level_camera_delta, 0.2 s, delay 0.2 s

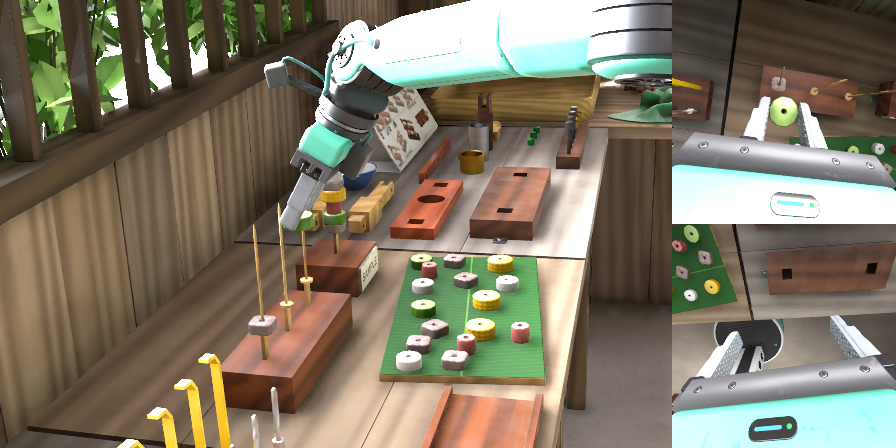R 298 299 1685, 0 100 0, 17 0 99, 110. L -67 365 1123, -47 87 14, 30 0 95, 34. Camera 608, -2 32 95, 100 6 0

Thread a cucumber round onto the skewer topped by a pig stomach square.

R500500500500500500500 L475486501500500501498
